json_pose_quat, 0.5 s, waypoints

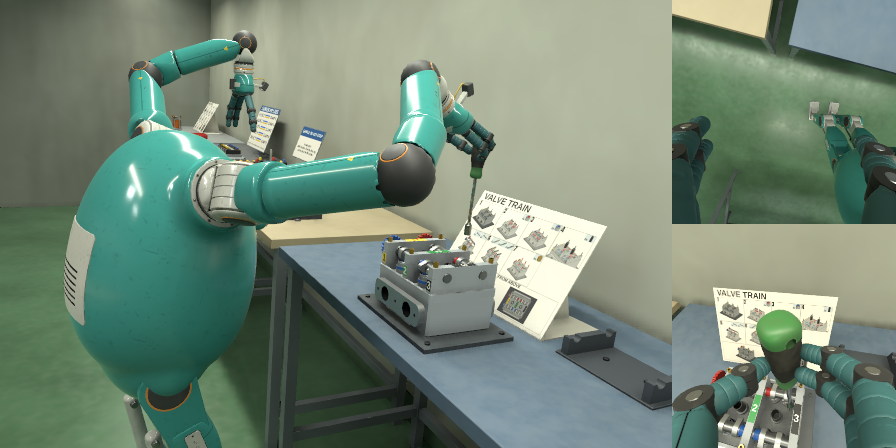R 522 -328 1280, 81 5 -58, 6 -100 1, 22, tips 0 -20 145, 12 21 146, -12 17 146. L 338 429 1255, 0 0 -100, 0 -100 0, 126, tips 0 75 145, 12 -74 147, -12 -74 147. Base. Camera -417 -1158 1400, 56 79 -24, 82 -56 7
{"right": {"position": [0.522, -0.328, 1.280], "rotation": [0.011, -0.888, -0.031, -0.459], "gripper": 0.022, "thumb": [0.000, -0.020, 0.145], "index": [0.012, 0.021, 0.146], "middle": [-0.012, 0.017, 0.146]}, "left": {"position": [0.338, 0.429, 1.255], "rotation": [0.002, 1.000, 0.000, 0.001], "gripper": 0.126, "thumb": [0.000, 0.075, 0.145], "index": [0.012, -0.074, 0.147], "middle": [-0.012, -0.074, 0.147]}, "base": [0.000, 0.000, 0.000]}

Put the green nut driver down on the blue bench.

{"right": {"position": [0.416, -0.479, 1.263], "rotation": [0.094, -0.873, -0.177, -0.445], "gripper": 0.007, "thumb": [0.000, 0.004, 0.134], "index": [0.012, -0.004, 0.135], "middle": [-0.012, 0.000, 0.139]}, "left": {"position": [0.337, 0.430, 1.255], "rotation": [0.001, 1.000, 0.000, 0.001]}}
